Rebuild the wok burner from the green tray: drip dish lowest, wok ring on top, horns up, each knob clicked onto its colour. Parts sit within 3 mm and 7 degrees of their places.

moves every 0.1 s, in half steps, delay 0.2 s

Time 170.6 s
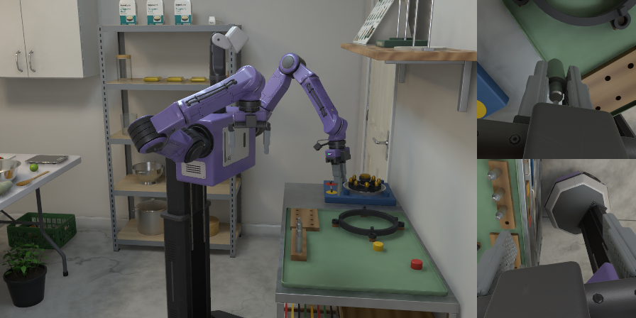C514 R513589608500600500401500489094e440569586 L607640701511598486425499434021e562532761

L586482601502470499500e504512544
L584482600502470499500e506512540
L584480600502470499500e508516536
L583480601502470499500e510516532
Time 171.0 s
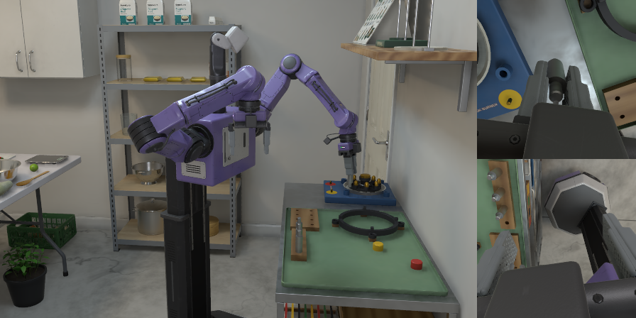C514 R513589608500600500401500489094e440569586 L622638719513598489439499421021e563534771

L583482601502470499500e515520528
L583484601502472499500
L583488601502472499500
L583492601502474499500
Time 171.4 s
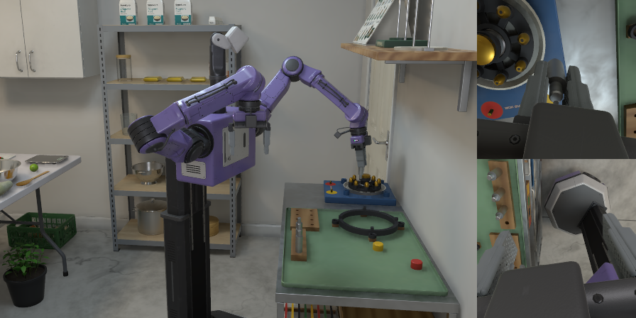C514 R513589608500600500401500489094e440569586 L637634737515598492454500411021e565538777

L584498600500474500500
L584506600499476498500
L579520596500478497500
L572538589502478499500
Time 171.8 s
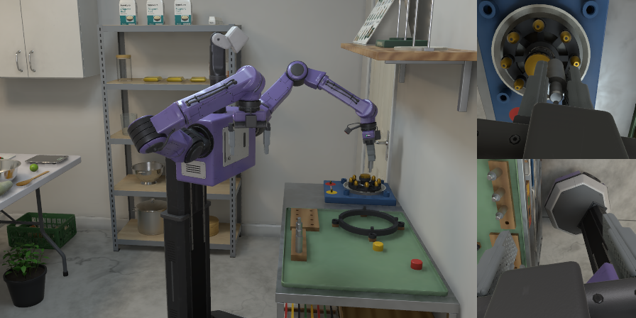C514 R513589608500600500401500489094e440569586 L652633755516599495470500405021e570543781

L562552574502482499500
L549558556502486499500
L535550539500490497500
L522536524
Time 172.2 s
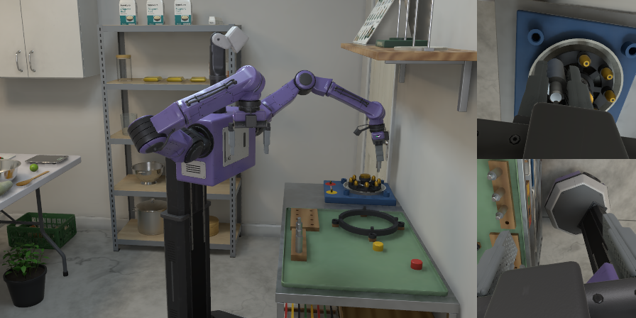C514 R513589608500600500401500489094e440569586 L665639771516599497483500402021e578554782

L511520512499496498500
L503508505
hold
hold
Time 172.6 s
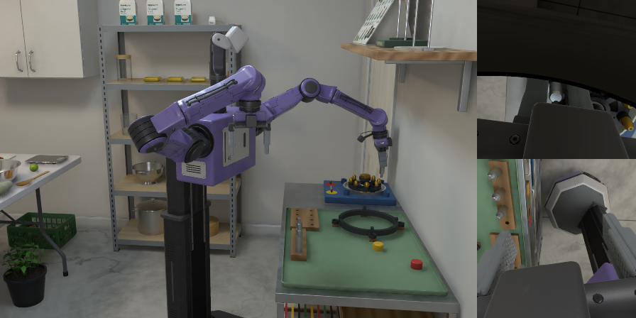C514 R513589608500600500401500489094e440569586 L670646777517598498487500401021e582561782

hold
hold
hold
L499498498
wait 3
L500508500
L498518501e503510505
L498524501e505514507
